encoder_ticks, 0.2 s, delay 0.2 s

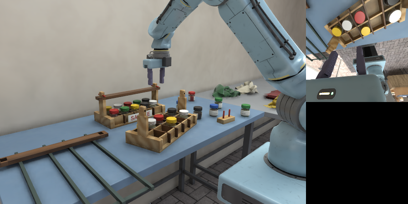R joints -50 35 -60 99 -125 -78 2, 544 85 234, 0 0 -100, 0 -100 0, 50. Torso joints 518. Base. Camera -93 696 383, 72 -64 -26, -67 -75 0
1483,2448,1370,3172,626,1165,2075,50,518,0,0,2048

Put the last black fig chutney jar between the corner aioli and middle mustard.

1659,2438,1408,3146,603,1157,1710,50,519,0,0,2048
